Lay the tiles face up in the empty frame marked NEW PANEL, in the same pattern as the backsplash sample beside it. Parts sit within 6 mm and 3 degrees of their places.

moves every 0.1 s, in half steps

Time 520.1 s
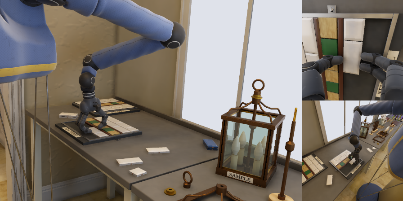C513 R436629647513599511422517440044t500463661i515530659m485530659e524503621

R505496504t500502498
R503498503
hold
R499494502i500499500
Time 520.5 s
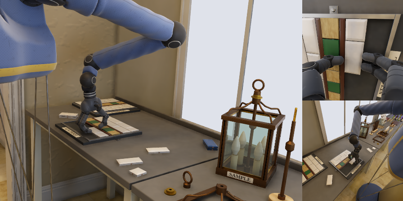C513 R437629647513599511422517440046t500465659i515533659m485533659e524503620

R498486499
R499480497503498499500i500498500m500498500
R504476495500492500500
R513474490497484501500i500501500m500500501
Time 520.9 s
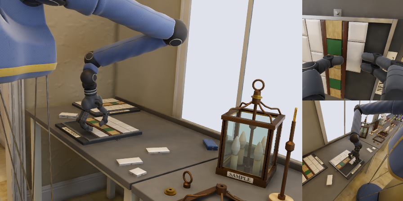C513 R438625647512599512424517437044t500465659i515532659m485532659e526500619

R526474482497476503500m500501500
R543476472497470503500t500499499m500502500e558464413
R562480462497468503500e563462387
R574486454497468503500i500501501e567466361
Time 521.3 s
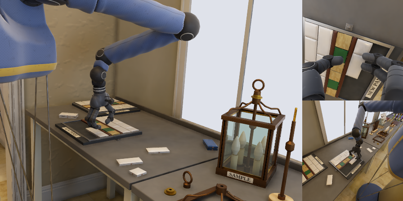C513 R450621640508599512440514421047t500464659i515534659m485534660e536493603

R584490451497468503500e562466346
R587494448495468502500
R587496448495468502500
R586498450495468502500
